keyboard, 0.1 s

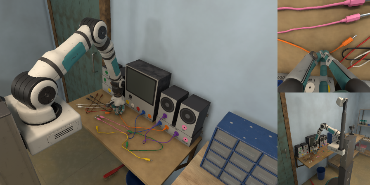R -94 834 993, 0 100 0, -1 0 100, 1, tips 0 -9 149, 8 -3 151, 5 9 148, -4 5 150, -11 -3 148. Base. Camera 853, 4 55 83, 100 -7 0

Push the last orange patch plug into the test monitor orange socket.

> r8 s5 e1 z9
